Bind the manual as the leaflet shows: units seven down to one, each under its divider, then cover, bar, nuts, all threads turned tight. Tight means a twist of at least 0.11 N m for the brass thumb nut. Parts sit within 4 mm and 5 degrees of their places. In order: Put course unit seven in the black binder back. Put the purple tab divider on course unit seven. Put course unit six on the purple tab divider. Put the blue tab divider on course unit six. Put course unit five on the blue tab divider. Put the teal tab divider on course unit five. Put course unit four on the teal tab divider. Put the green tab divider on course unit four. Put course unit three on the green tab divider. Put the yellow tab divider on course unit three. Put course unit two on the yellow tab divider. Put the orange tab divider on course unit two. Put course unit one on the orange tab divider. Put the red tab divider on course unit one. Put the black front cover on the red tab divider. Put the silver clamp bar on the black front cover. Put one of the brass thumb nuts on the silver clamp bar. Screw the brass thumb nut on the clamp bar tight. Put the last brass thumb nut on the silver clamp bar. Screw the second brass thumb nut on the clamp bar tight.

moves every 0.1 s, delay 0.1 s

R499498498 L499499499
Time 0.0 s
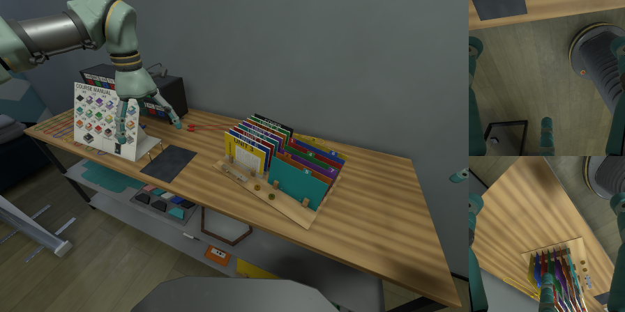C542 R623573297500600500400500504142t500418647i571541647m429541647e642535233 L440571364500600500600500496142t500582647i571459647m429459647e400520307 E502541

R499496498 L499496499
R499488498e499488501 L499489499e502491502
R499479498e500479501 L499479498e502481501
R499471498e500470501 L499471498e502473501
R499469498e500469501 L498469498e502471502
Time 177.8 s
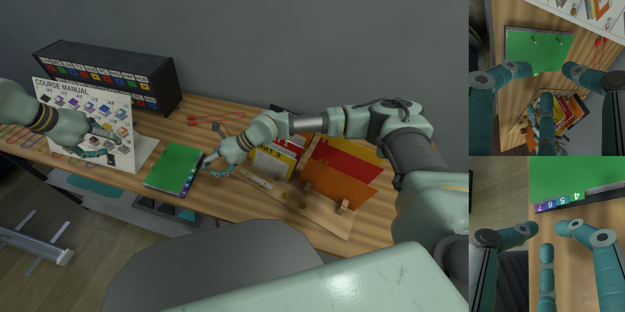C553 R480632341430571491558564550023t500480647i517510647m483510646e586572327 L408603343526589537455477586040t500528647i524486646m476486646e361555258 E487552

R537491504514485475500
R541488507514486474500
R544485510514487474500
R547482512514488473500
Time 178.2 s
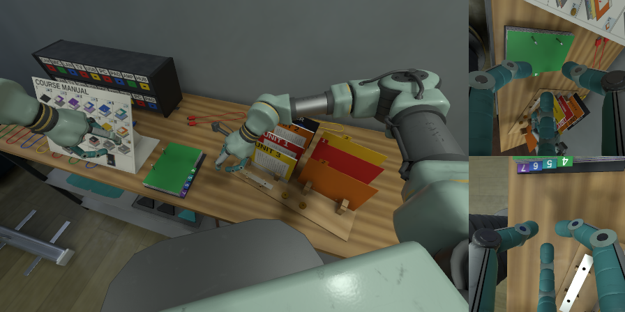C553 R492630342453588493563538568023t500480647i517510647m483510646e585557330 L408603343526589537455477586040t500528647i524486646m476486646e361555258 E487552

R550478515514490472500
R552474516514492472500
R553469517513494472500
R552467517513495473500
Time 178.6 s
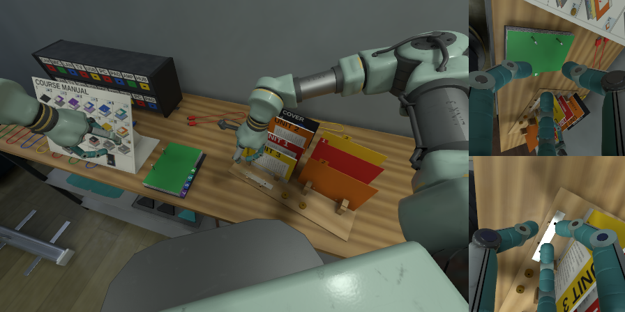C553 R508624347482598504562508578023t500480647i517510647m483510646e583541331 L408603343526589537455477586040t500528647i524486646m476486646e361555258 E487552

R548467515512497475500
R539472512510498480500
R529478508507499485500
R518486505
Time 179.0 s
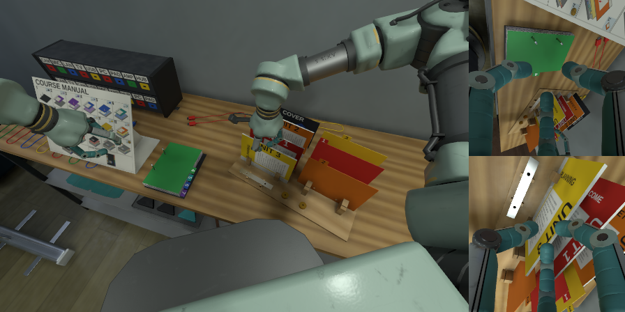C553 R524614352507598516557483580023t500480647i517510647m483510646e582527329 L408603343526589537455477586040t500528647i524486646m476486646e361555258 E487552

hold
hold
hold
hold
hold
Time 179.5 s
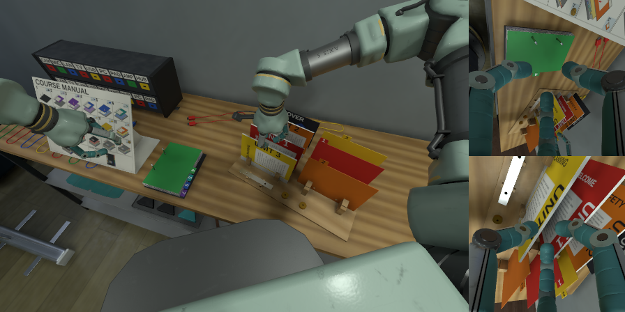C553 R527612354512598518556478580023t500480647i517510647m483510646e581523328 L408603343526589537455477586040t500528647i524486646m476486646e361555258 E487552

hold
hold
R501500499
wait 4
R502501501498500501500
R503504503495500503500
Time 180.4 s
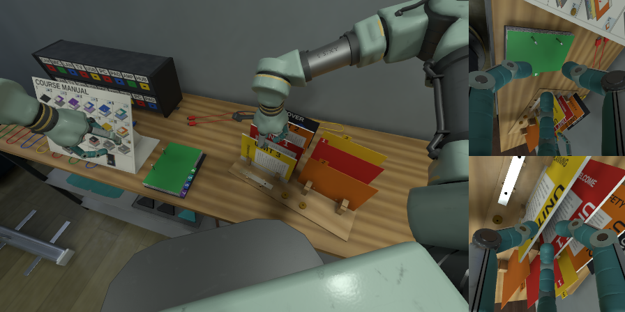C553 R527612354512598518556478580023t500480647i517510647m483510646e581523328 L408603343526589537455477586040t500528647i524486646m476486646e361555258 E487552

R505509505491500506500
R506513507488500508500
R506517508488500509500
R505519507489501508500
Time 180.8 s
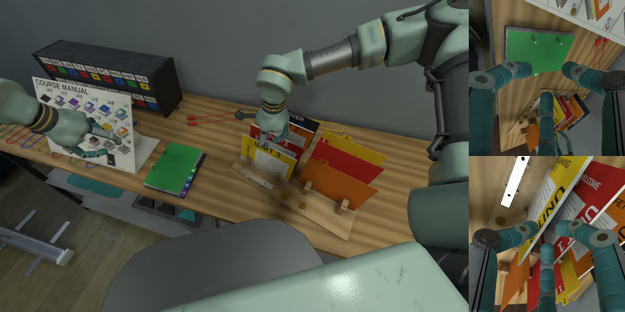C553 R528614355508599510557487581023t500480647i517510647m483510646e584526328 L408603343526589537455477586040t500528647i524486646m476486646e361555258 E487552

R504519504492500506500
R502518502
R501516500
R501515499
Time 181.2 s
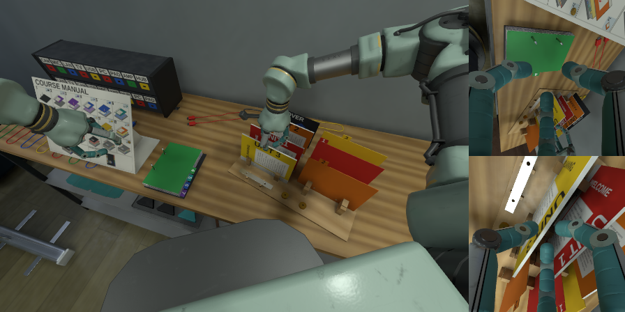C553 R528621357500600500558500582023t500480647i517510647m483510646e586533328 L408603343526589537455477586040t500528647i524486646m476486646e361555258 E487552

R501512499
R501508499
R501504499
hold
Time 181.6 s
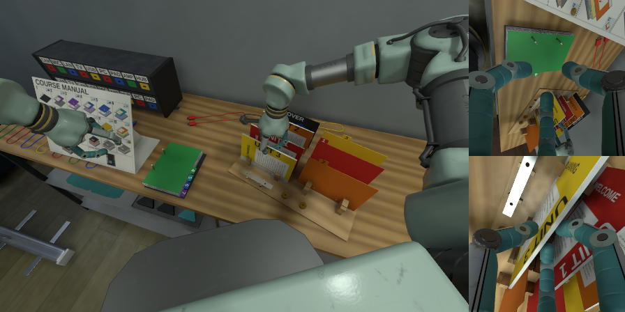C553 R529625357500600499558500582023t500480647i517510647m483510646e586536329 L408603343526589537455477586040t500528647i524486646m476486646e361555258 E487552

hold
hold
Rt500505500i496498500m503498500
Rt500506500i495497500m504497500
Rt500506500
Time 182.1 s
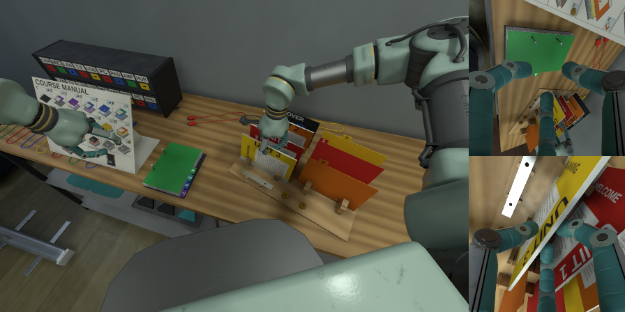C553 R529626357500600500558500582022t500481647i517509647m483510646e586536329 L408603343526589537455477586040t500528647i524486646m476486646e361555258 E487552

Rt500506500i495497500m504497500
Rt500506500i495497500m504498500
Rt500504500i495497500m504498500
Rt500500499i494496499m501500500
